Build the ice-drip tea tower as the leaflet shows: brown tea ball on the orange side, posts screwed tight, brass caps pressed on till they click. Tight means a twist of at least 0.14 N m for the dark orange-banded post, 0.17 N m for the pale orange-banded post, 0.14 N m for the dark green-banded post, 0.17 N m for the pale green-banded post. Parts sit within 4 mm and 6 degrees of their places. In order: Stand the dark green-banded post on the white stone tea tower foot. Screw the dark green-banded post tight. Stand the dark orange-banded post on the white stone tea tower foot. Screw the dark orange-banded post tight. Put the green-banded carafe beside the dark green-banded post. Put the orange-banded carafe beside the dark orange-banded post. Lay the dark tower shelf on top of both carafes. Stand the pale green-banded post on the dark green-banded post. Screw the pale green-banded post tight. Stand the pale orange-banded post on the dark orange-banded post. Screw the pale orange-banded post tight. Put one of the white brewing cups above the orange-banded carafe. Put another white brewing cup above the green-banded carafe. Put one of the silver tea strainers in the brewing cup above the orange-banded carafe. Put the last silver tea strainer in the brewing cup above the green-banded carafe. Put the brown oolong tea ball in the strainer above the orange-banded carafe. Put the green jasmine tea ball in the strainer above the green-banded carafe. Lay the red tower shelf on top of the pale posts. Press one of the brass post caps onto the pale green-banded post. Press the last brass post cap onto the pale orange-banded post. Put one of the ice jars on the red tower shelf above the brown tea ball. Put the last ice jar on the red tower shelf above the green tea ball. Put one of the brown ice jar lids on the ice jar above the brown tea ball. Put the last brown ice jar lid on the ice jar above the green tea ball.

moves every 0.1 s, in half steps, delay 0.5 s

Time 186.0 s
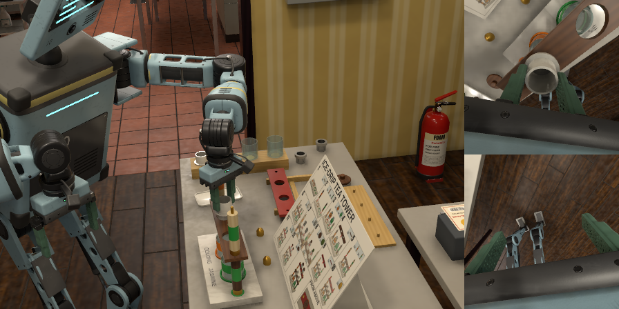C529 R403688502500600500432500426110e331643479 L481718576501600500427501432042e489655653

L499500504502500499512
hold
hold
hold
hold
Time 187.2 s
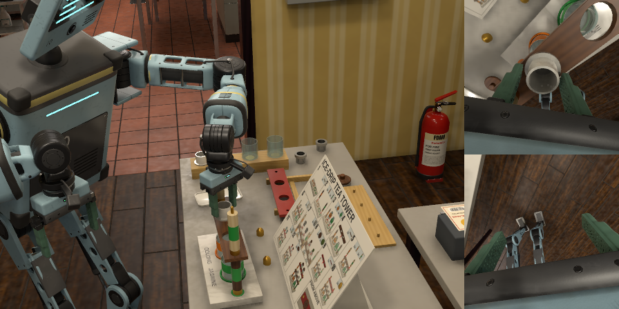C529 R403688502500600500432500426110e331644479 L481721576501600500427501432054e489656653

L513398532500496500500
L518414559500494500500
L523440583501490502500
L526464601501488502500
L522484610500488500500
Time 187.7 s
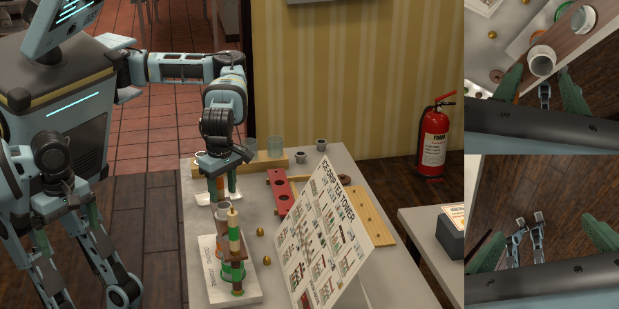C529 R403688502500600500432500426110e331643479 L481705577500600500427500432063e489647656

L516504612500488500500
L512514611502486499500
L505524611502486501500e464514605
L501530610501486502500e454512606
L494536607500488500500
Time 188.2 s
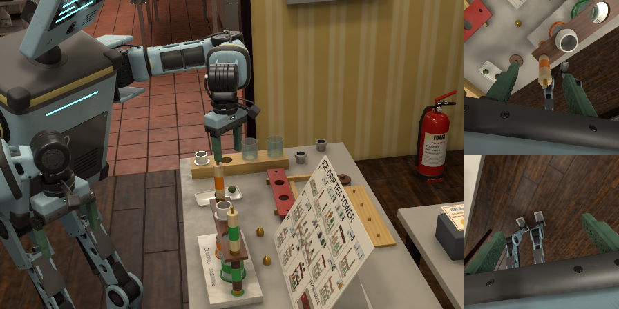C529 R403688502500600500432500426110e331643479 L487687598500600499433499426064e488642679

L488540607502488499500
L480544603502488501500
L477546599500488500500
L473548599500488500500
L467548598502488499500
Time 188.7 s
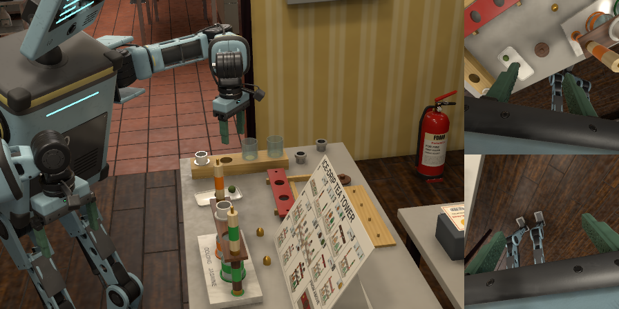C529 R403688502500600500432500426110e331644479 L489693628500600499443499418064e476646709

L462552595502488499500
L459554592501488502500e401502556
L456554589501488502500e399498548
L453554587500488500500e395494541
L448556583500488500500e397490532
